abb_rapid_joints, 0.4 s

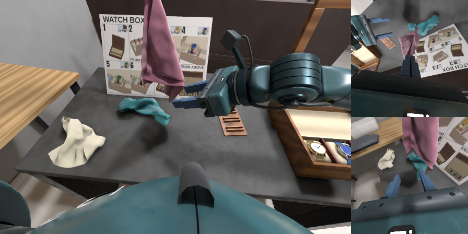R joints 85 48 -81 134 -114 42 30, 386 15 191, 35 79 -51, 92 -40 1, 51. L joints 158 13 -141 77 -21 81 172, 464 101 385, 14 -15 -98, 65 76 -2, 2. Torso joints 255. Base. Head 6 49. Camera 107 8 430, 66 7 -75, 10 -100 0
T_ROB_R: MoveAbsJ [85.4,47.7,-81.0,133.9,-114.4,41.6,30.1], vmax, fine, tool0;
T_ROB_R: g_MoveTo 50.9;
T_ROB_L: MoveAbsJ [157.8,13.3,-141.0,76.9,-21.0,81.2,172.1], vmax, fine, tool0;
T_ROB_L: g_MoveTo 1.7;
Set_torso [254.7];
Set_base [0.0,0.0,0.0];
Set_head [5.7,48.8];

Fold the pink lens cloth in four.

T_ROB_R: MoveAbsJ [85.0,39.8,-79.6,133.3,-126.8,51.6,46.7], vmax, fine, tool0;
T_ROB_R: g_MoveTo 55.9;
T_ROB_L: MoveAbsJ [156.8,11.6,-141.0,74.9,-21.4,80.2,172.8], vmax, fine, tool0;
T_ROB_L: g_MoveTo 0.0;
Set_torso [255.7];
Set_base [0.0,-0.1,0.0];
Set_head [5.8,48.8];
